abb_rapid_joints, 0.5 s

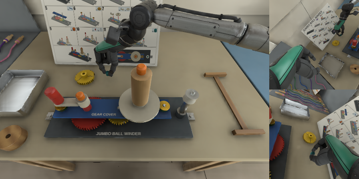R joints 106 24 -88 90 95 -53 6, 538 96 42, -17 10 -98, 47 88 1, 3, tips 15 34 124, 16 60 125, 7 45 64, -10 41 58, -22 41 52. L joints 113 90 -48 94 111 -102 -9, 423 443 304, -4 -9 -99, -90 44 0, 15, tips 15 -26 124, 15 -68 126, 6 -44 74, -10 -40 66, -21 -39 60. Torso joints 115. Base. Head 0 34. Camera 219 1 354, 61 0 -79, 0 -100 0
T_ROB_R: MoveAbsJ [105.6,23.8,-87.9,90.5,95.2,-52.9,6.2], vmax, fine, tool0;
T_ROB_R: g_MoveTo 2.8;
T_ROB_R: Set_thumb [14.6,34.5,124.3];
T_ROB_R: Set_index [15.9,59.8,124.8];
T_ROB_R: Set_middle [6.7,44.8,64.0];
T_ROB_R: Set_ring [-9.7,41.4,57.6];
T_ROB_R: Set_little [-21.7,41.1,52.2];
T_ROB_L: MoveAbsJ [113.5,89.6,-48.3,93.8,110.8,-102.3,-9.2], vmax, fine, tool0;
T_ROB_L: g_MoveTo 15.0;
T_ROB_L: Set_thumb [14.9,-25.7,124.5];
T_ROB_L: Set_index [15.4,-67.6,125.7];
T_ROB_L: Set_middle [6.5,-43.8,73.7];
T_ROB_L: Set_ring [-9.6,-40.1,65.8];
T_ROB_L: Set_little [-21.4,-38.9,59.8];
Set_torso [114.8];
Set_base [0.0,0.0,0.0];
Set_head [0.0,34.4];

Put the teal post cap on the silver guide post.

T_ROB_R: MoveAbsJ [106.6,41.4,-81.1,106.5,107.1,-62.0,-7.0], vmax, fine, tool0;
T_ROB_R: g_MoveTo 0.0;
T_ROB_R: Set_thumb [15.3,41.8,122.4];
T_ROB_R: Set_index [16.8,53.4,122.8];
T_ROB_R: Set_middle [6.7,44.9,63.9];
T_ROB_R: Set_ring [-10.5,41.3,57.6];
T_ROB_R: Set_little [-21.4,41.1,52.1];
T_ROB_L: MoveAbsJ [113.6,89.6,-48.2,93.7,110.8,-102.4,-9.2], vmax, fine, tool0;
T_ROB_L: g_MoveTo 15.2;
T_ROB_L: Set_thumb [15.0,-25.7,124.5];
T_ROB_L: Set_index [15.0,-67.2,125.7];
T_ROB_L: Set_middle [6.4,-43.9,73.6];
T_ROB_L: Set_little [-21.0,-39.2,59.1];
Set_base [0.0,0.1,0.0];
